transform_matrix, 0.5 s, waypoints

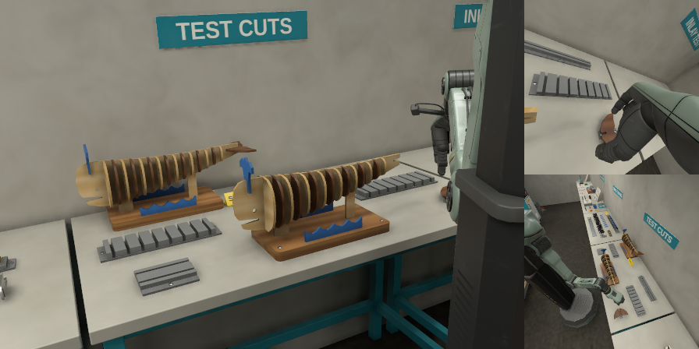R 621 -116 929, 3 -2 -100, 97 -24 3, 49, tips 20 9 149, 20 102 150, 8 52 89, -13 48 80. Base. Camera -574 341 1307, 95 2 -31, 1 -100 -5
matrix: 0.242 0.970 0.027 0.621 0.970 -0.241 -0.020 -0.116 -0.013 0.031 -0.999 0.929; gripper: 0.049; thumb: 0.020 0.009 0.149; index: 0.020 0.102 0.150; middle: 0.008 0.052 0.089; ring: -0.013 0.048 0.080
base: 0.000 0.000 0.000

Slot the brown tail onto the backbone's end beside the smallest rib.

matrix: 0.538 0.843 0.001 0.640 0.843 -0.538 -0.007 -0.191 -0.005 0.004 -1.000 0.852; gripper: 0.048; thumb: 0.020 0.010 0.149; index: 0.020 0.101 0.150; middle: 0.008 0.053 0.088
